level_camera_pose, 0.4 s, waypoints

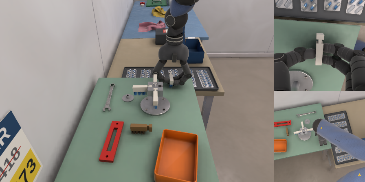R 121 463 674, 0 100 0, 100 0 -7, 8, tips 0 -17 157, 15 13 159, -15 13 159. Base. Camera 1360, -3 59 80, 100 5 0
R530616418500600500600500493008t500500500i500500500m500500500 B500500500

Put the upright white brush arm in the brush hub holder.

R530599415500600500599500511000t500513493i500489494m500489494
